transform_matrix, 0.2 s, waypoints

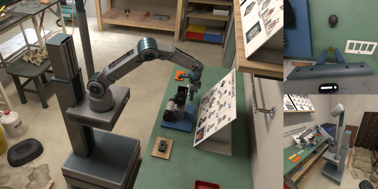R 587 220 33, 0 -1 -100, -18 98 -1, 30. Base. Camera 621 -967 987, -23 74 -63, 96 30 0
matrix: -0.983 -0.184 -0.003 0.587 -0.184 0.983 -0.010 0.220 0.005 -0.009 -1.000 0.033; gripper: 0.030
base: 0.000 0.000 0.000

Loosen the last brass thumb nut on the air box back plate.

matrix: -0.998 0.063 -0.005 0.587 0.063 0.998 -0.009 0.220 0.004 -0.009 -1.000 0.070
